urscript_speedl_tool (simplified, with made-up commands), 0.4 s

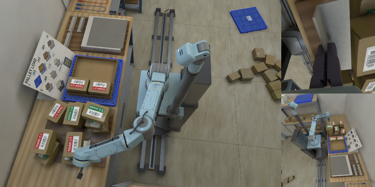R -295 1197 101, -11 99 3, -99 -12 1, 2. Base. Camera 1391, 0 92 39, 100 0 0

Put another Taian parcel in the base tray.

speedl(in_tool([0.005, -0.004, 0.159, 0.20, 0.01, 0.00]), a=5)
rq_move(255)
set_base([0.000, 0.000, 0.000])
